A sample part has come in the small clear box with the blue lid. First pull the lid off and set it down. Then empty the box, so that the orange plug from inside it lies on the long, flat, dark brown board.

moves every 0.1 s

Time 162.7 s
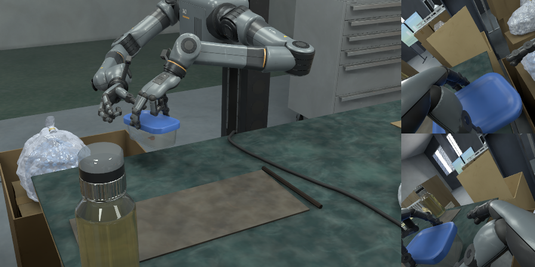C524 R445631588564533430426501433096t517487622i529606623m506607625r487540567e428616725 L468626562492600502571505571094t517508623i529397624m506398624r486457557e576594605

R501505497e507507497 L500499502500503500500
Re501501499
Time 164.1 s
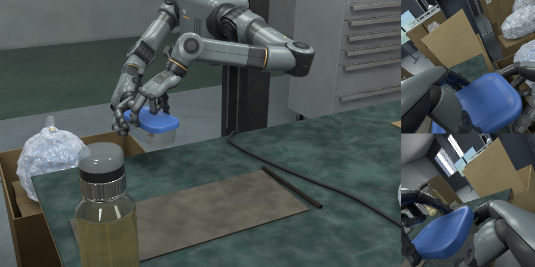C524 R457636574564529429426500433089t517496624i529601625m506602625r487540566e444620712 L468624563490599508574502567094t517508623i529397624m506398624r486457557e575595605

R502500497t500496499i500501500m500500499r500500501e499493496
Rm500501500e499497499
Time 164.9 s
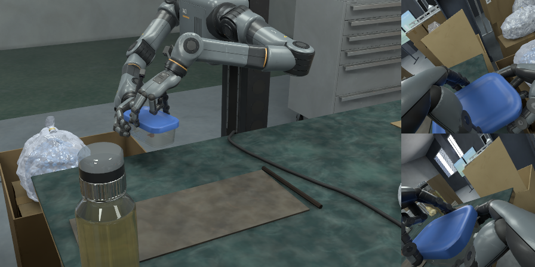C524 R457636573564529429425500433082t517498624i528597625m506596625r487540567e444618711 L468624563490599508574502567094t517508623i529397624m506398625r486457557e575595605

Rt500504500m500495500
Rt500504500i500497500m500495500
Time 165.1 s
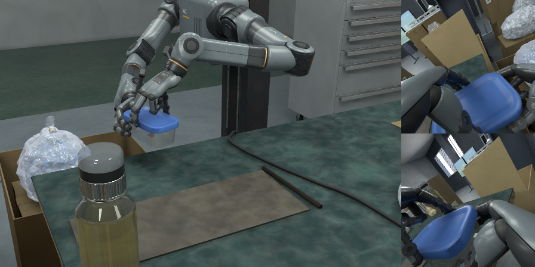C524 R457636573564529429425500433076t517501624i528594625m506593625r487540567e444618711 L468624563490599508574502567094t517508623i529397624m506398625r486457557e575595605

Rt500504500i500497500m500495500
Rt500499500i500497500m500499500
Rt500501500i500501500
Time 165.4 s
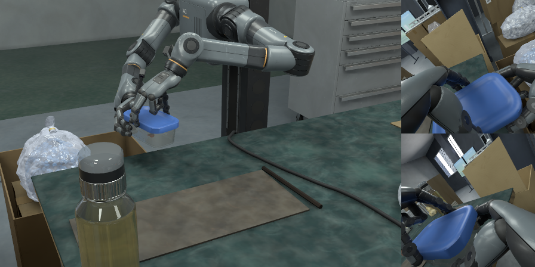C524 R457636573564529429425500433074t517501624i528593625m506591625r487540567e444618711 L468624563490599508574502567094t517508623i529397624m506398625r486457557e575595605

Rt500514500i500496500m500494499r500500499
Rt501528499i499489501m500487499r500500497
Rt502537496i499483501m500482498
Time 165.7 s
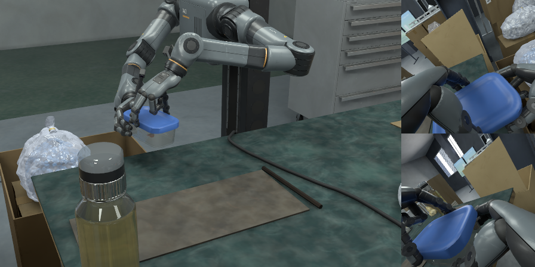C524 R457636573564529429425500433071t517504624i528593625m506591624r487540566e444618711 L468624563490599508574502567094t517508623i529397624m506398625r486457557e575595605

Rt502535496r500500497
Rt502535495i499482500m500481497r500500497 Lt501483503i500507502m499512501
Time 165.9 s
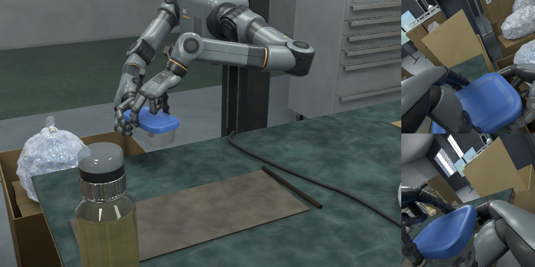C524 R457636573564529429425500433070t517505624i528592625m506590625r487540564e444618711 L468624563490599508574502567094t517508623i529397624m506398625r486457557e575595605

Rr500500497
Rt503535495r500500497
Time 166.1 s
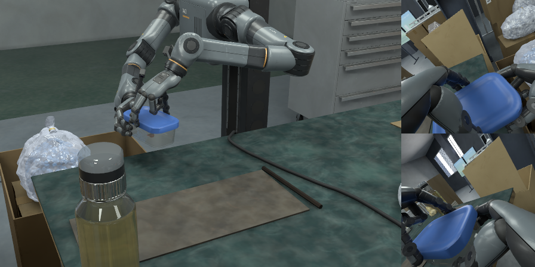C524 R457636573564529429425500433070t516505624i528592625m506590625r487540562e444618711 L468624563490599508574502567094t517508623i529397624m506398625r486457557e575595605

Rr500500497
L500496500
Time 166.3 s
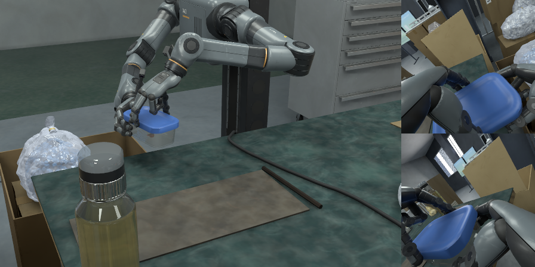C524 R457636573564529429425500433070t517505624i528592625m506590624r487540560e444618711 L468624563490599508574502567094t517508623i529397624m506398625r486457557e575595605

Rr500501498 L500492500
L500484500
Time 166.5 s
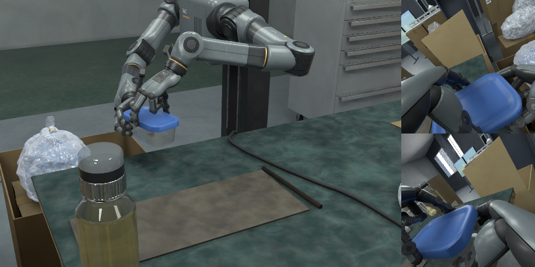C524 R458636573564529429426500433070t517505624i528592625m506590624r487541559e444618711 L468623563490599508574502567094t517508623i529397624m506398625r486457557e575595605

L500478500
Rr500501499 L500480501
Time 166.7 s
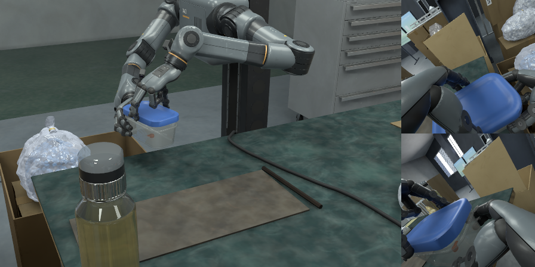C524 R457637573564529429425500433070t517505624i528592625m506590624r487541558e444618711 L468619563490599508574502567094t517508623i529397624m506398625r486457557e574594604

L500484501
L500491500
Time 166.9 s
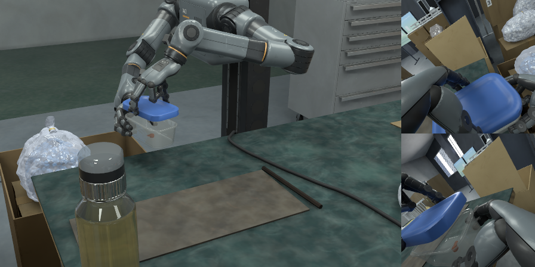C524 R457637573564529429425500433070t516505624i528592625m506590624r487542557e444618711 L468615563490599508574502567094t517508623i529397624m506398625r486457557e574593604

L500496500
Li501507502m499512501
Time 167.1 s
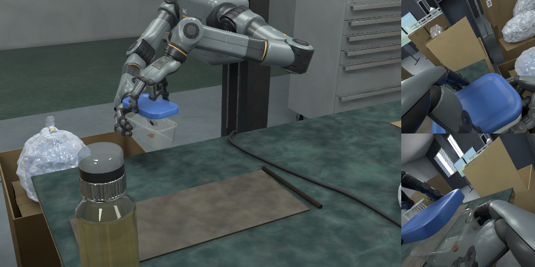C524 R457637573564529429425500433070t516505624i528592625m506590624r487542557e444618711 L468614563490599508574502567094t517508623i529397624m506398625r486457557e574592603

Li501507502m499512501
L502500501t500483503i501507502m499512501
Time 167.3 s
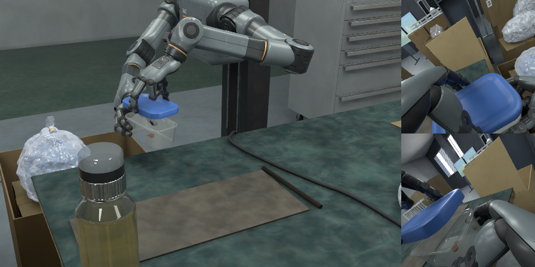C524 R457637573564529429425500433070t516505624i528592625m506590624r487542557e444618711 L468614563490599508574502567094t517508623i529397624m506398625r486457557e574592603

L508501501i501507502m499512500
L517501500i501507502m499512500
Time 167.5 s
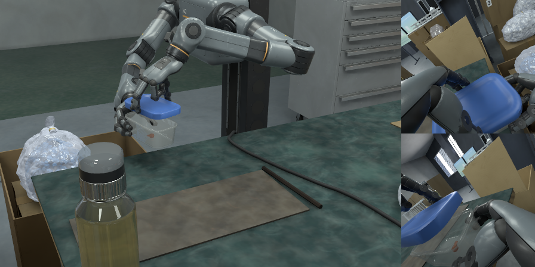C524 R457637573564529429425500433070t516505624i528592625m506590624r487542557e444618711 L470614563490599508574502567094t517508623i529397625m506398625r486457557e574593604

L532502500i501507502m499512500
L546504501500500501500i501507502m499512501
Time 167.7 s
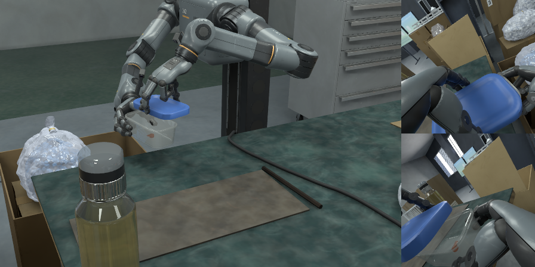C524 R457637573564529429426500433070t516505624i528592625m506590624r487542557e444618711 L478615563490599508574502567094t517508623i529397625m506398625r486457557e578597608

L554505501i501507502m499512501
L556505501i501507502m499512501e528520537
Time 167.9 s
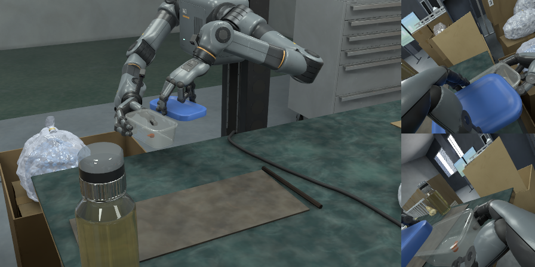C524 R458636573564529429426500433070t516505624i528592625m506590624r487542557e444618711 L490616564489599508574503567094t517508623i529397625m506398625r486457557e584603616

Re499500500 L554507501500500500500i501506502m499512501e525516538
L551511501500500500500i501506502m499512501e521515538
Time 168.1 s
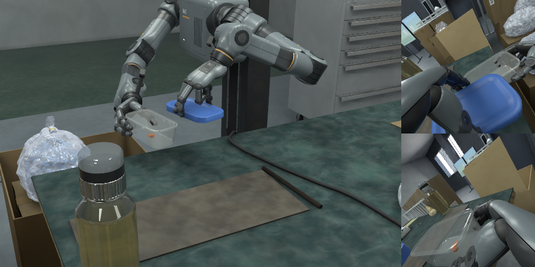C524 R457636573564529429426500433070t516505624i528592625m506590624r487542557e443618711 L501618564488599508574504567094t517508623i529397625m506399625r486457557e589607624

L539523500i501506501m499512500e515514534
L525536500500500500500i501506501m499512500e510513529
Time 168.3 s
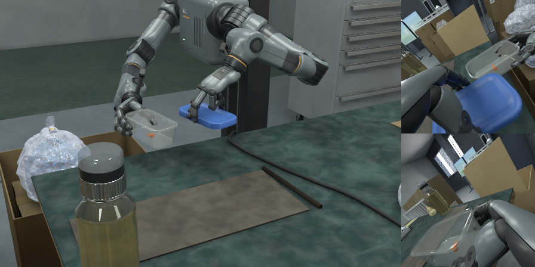C524 R458636573564529429426500433070t516505624i528592625m506590624r487542557e443618711 L509624564488599508574504567094t517508623i529398625m506399625r486457557e593610632

Re500500500 L513547500i501506501m499512500
L507552501i501506502m499512500
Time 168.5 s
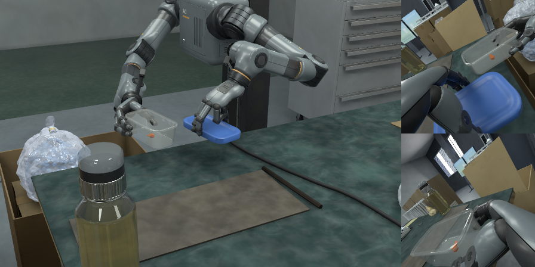C524 R457637573564529429425500433070t516505624i528592625m506590624r487542557e443618711 L511635564488599508574504567094t517508623i529398624m506399625r486457557e594613638

Rt504535495r500501499 L504548501i501506502m499512500
L503540501i501506502m499512500
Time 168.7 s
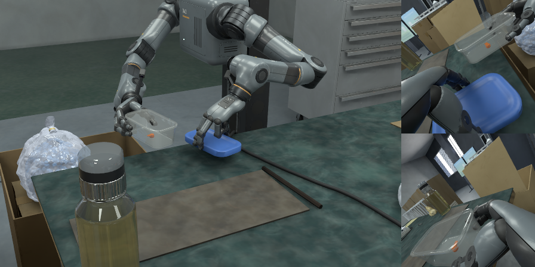C524 R457637573564529429425500433070t517505624i528592625m506590624r486543557e443618711 L512644564488599508574504567094t517508623i529397625m506399625r486457557e594616641

L501528500i501506502m499512501
L500518500i501506502m499512501
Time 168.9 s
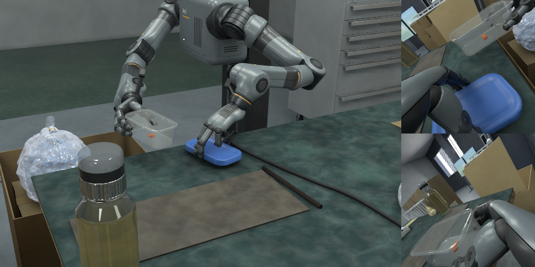C524 R457637573564529429425500433070t517505624i528592625m506590624r486543556e443618711 L512650564488599508574503567094t517508623i529397625m506398625r486457557e594617643

L500508500i501506502m499512501
L500504501t501487503i501505502m499509501
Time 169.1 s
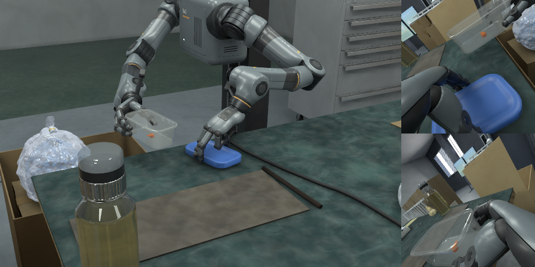C524 R457637573564529429425500433070t517505624i528592625m506590624r486543556e443618711 L512651564488599508574504567094t517508623i529397625m506398625r486457557e593618644

Lt500496501i500501500m500503500
Lt500501500i500499500m500499500
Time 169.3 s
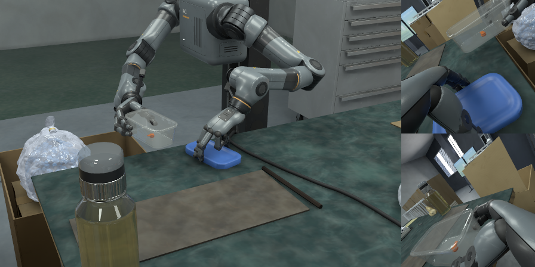C524 R457637573564529429425500433070t517505624i528592625m506590624r486543556e443618711 L512652564488599508574504567095t517510623i529397624m506398625r486457557e593618644

Li500498500m500498500
Lt500501500i500498500m500498500
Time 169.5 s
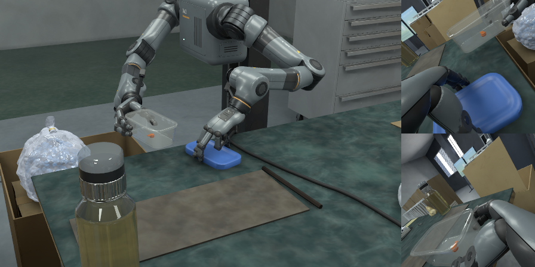C524 R457637573564529429425500433070t517505624i528592625m506590624r486543556e443618711 L512652564488599508574504567096t516511623i529396624m506397625r486457557e593618644

Lt500501500i500499500m500498500
Lt500503499m500498500
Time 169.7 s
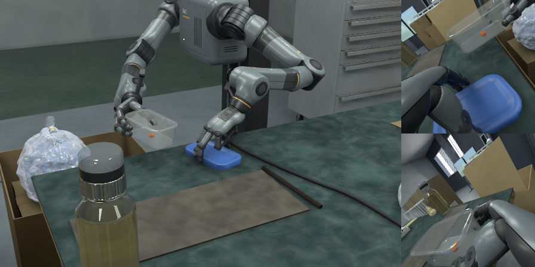C524 R457637573564529429425500433070t517505624i528592625m506590624r486543556e443618711 L512652564488599508574504567096t516511622i529395624m506395625r486457557e593618644

Li500499500r500500501
Lr500501505
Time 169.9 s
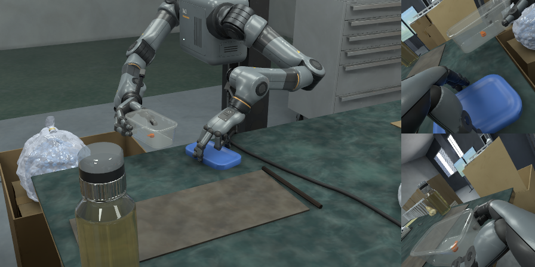C524 R457637573564529429425500433070t517505624i528592625m506590624r486543556e443618711 L512652564488599508574504567096t516513622i529395624m506394625r486457557e593618644

Lm500499500
Lt501500500m500499499r500501505
